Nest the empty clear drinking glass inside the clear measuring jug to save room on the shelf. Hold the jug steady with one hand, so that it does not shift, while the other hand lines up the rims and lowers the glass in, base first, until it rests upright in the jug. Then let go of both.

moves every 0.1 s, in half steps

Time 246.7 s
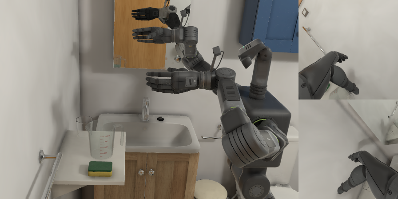C522 R497574623416509447446501584096t515488623i521606624m504606625r487607622l472604602e567618687 L517588530424508564564501576096t515512623i521394624m504394625r487393622l472396602e573608445

R502498499 L502498499
Rm500498500
Ri498500500m500481499r500489501l500498501
Ri496500500m500456485r500458494l502476507
Ri495500500m502444462r502436467l506446496
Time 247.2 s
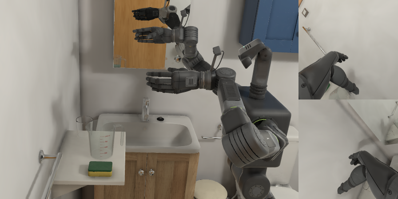C522 R497574623416509447446501584086t515488623i518605624m504573618r487578620l473590608e567618687 L517588530424508564564501576096t515512623i521394624m504394625r487393622l472396602e573608445

Rm502458456r503448447l507438468
R499498498i498500500m502482468r502476456l504462454
Rl502488462
Rm500499494l500500484
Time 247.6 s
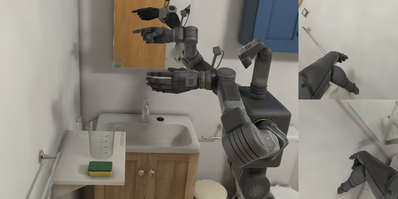C522 R497574623416509447447501585072t515488623i516605624m506544578r490540571l478539563e567618687 L517588530424508564565501576096t515512623i521394624m504394625r487393622l472396602e573608445

Rm500500496r500501495l501500495 L499500498
Rr500500498 Lt500501499i500498499
Rm500500498r500500498 Lt500508497i500491496m500495498r500498499
Rr500500498l500500499 Lt499515492i500484491m500490494r500492495l499495497
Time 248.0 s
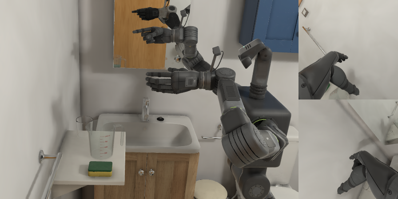C522 R497574623416509447447501584072t515488623i516605624m506544575r490540568l479539560e567618687 L517588530424508564565501576096t515516622i521392623m504391624r487392621l472396602e573608445

Rr500500498 Lt501520487i500478485m500481487r500485490l499489492
L502498499t502517486m500481486r500483488l498482484
Lt500510491i500490490l499486487
Lt499506494i500495494m500493494r500492494
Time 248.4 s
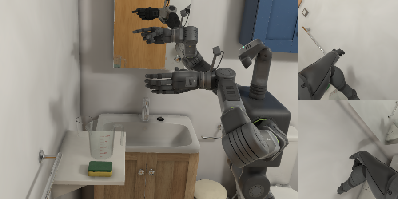C522 R497574623416509447447501584072t515488623i516605624m506544574r490540566l479539559e567618687 L517588530424508564564501576096t516536607i521372609m504371610r487374609l470378587e573608445

Lr500494495l499496495
Lt500499500i500501501m500501501r500498498l500499499
R496506498503498498500t500506501i500495501 L496506500500502500500t500494506i500508507m500507507r500508506l502506507
R486516497510496496500t500511501i500489501 L485516502497506499500t500488510i500512510m500512510r500512510l502511511
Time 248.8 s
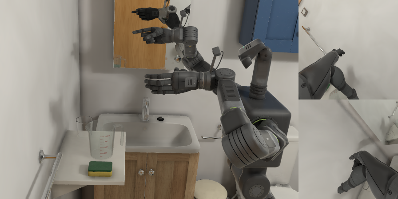C522 R497575623416510446446500584067t515491624i516602625m506544574r490540566l479539559e567618687 L517589530424508565565502576096t515533610i521375612m504374613r487375609l471380589e573608445

R474532495516494492500t500511501i500489501 L472532503496510498500t500489509i500513510m500513510r500511509
R461542493523492491500t500513500i500488500 L461544505495512499500t500490506i500506504m500507504r500505504l501505504
R453552491528490488500t500513500i500487500 L453558508495516499500i500505503m500505503r500504502l500502502
R448558492531488486500t500513500i500487500 L442568509492520498500t500499501m500501500
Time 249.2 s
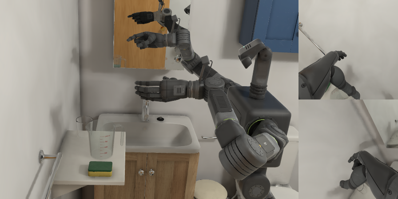C522 R488585622421525444440491580043t515507624i516585625m506544574r490540566l479539559e566621687 L509599532431512572573504569096t515521618i521385619m504384620r487384616l472389598e572615443

R447562490534488486500t500513500i500487500 L436578511491522496500t500499499i500508503m500504501r500502501
R447564490534488486500t500512500i500488500 L433582513489522497500t500506497i500501501m500501501e495548491
R447564490533488485500t500510500i500488500 L434582515489524497500t500501500i500499500e494544494
R449560489531486486500t500509500i500489500 L433580513491524496500t500491504i500501501m500501501e492540498
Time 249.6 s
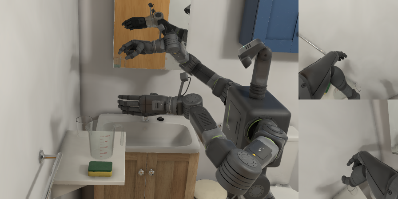C522 R477599620430547446432480570021t515521624i516571625m506544574r490540566l479539559e564623686 L495616536445520581583507555096t515524617i521387620m504385621r487385617l472388597e571626441

R448562487532486487500t500509500i499496500 L433582513491524496500t500475507i500512503m500506501e488536503
R448562487532488487500t500503500i499496500 L434582515492524498500t500497501i500501500m500501500
R447562490534488486500t500503500 L432582516491524496500t500506498i500495498m500498500
R449560489534488486500t500504499i501494499 L431580514489522497500m500496499
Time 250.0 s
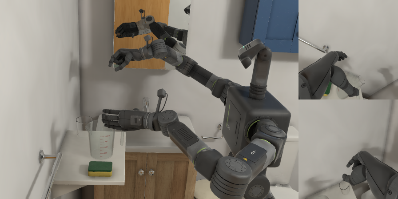C522 R466613618441566453423472558013t515526624i515566625m506543574r490540566l479539559e559625683 L481634539460526588592508539096t515517620i521388620m504387621r487385617l472388597e567633442

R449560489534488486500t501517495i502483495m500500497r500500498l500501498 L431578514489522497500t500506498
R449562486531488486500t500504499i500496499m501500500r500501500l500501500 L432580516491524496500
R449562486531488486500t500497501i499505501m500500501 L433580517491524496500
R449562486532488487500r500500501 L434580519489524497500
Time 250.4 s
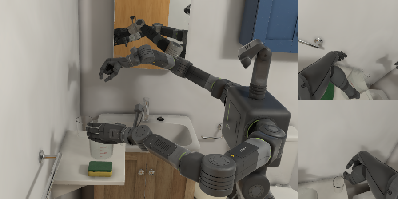C522 R455627616452581465415469543006t515532623i516562624m506544574r490541566l478540559e552625677 L467652543476534591597508522096t515520619i521386620m504385621r487385617l472388597e559635449

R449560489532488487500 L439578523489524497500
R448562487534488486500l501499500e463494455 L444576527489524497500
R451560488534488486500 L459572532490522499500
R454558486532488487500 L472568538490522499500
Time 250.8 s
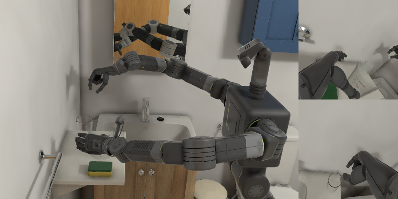C522 R444641615464591482409469528011t515529624i515565625m506544574r490540566l479539559e545624668 L458668549493540591600507504096t515520619i521386620m504385620r487385617l472388597e548627464

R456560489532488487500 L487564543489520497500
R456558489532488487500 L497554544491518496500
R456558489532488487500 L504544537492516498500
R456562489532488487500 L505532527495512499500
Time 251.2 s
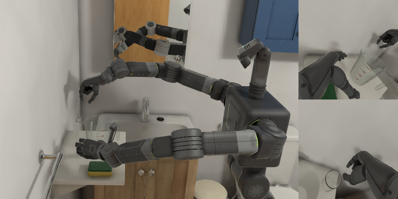C522 R435654614474597501404474513011t515529624i515565625m506544574r490540566l479539559e537626656 L457680558506546589599505491096t515520619i521386620m504385620r487385617l472388597e541628477

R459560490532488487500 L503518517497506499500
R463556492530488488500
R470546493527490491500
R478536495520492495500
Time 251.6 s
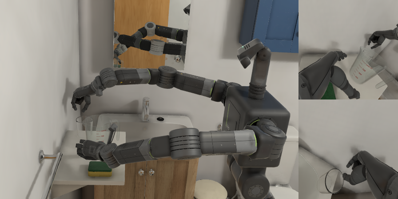C522 R427666613482597519402482501011t515529624i515565625m506544574r490540566l479539559e531628642 L457682559507547588599505489096t515520619i521386620m504385620r487385617l472388597e540629480

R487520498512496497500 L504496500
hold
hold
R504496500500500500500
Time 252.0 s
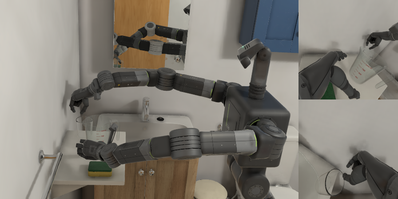C522 R426668613483596522402483499011t515529624i515565625m506544575r490540566l479539559e530630638 L457681559507547588599505489096t515520619i521386620m504385620r487385617l472388597e540629480

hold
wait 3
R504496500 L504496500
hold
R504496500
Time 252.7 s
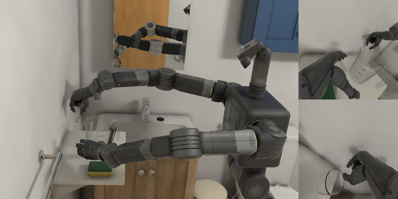C522 R426667613483596522401483499011t515529624i515565625m506544574r490540566l479539559e530629638 L457681559507547588599505489096t515520619i521386620m504385620r487385617l472388597e540629480

hold
hold
L503496501
R501504497 L497494511
R500512496 L492490526
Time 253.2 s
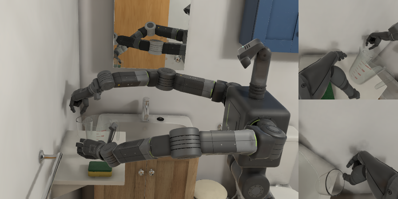C522 R426668613483596522401483499011t515529624i515565625m506544574r490540566l479539559e530630638 L457681561507547588599505489096t515520619i521386620m504385620r487385617l472388597e540629480

R499520494 L487488541
R497524495 L485488549
R497524495 L490494553
R501522497 L499500552
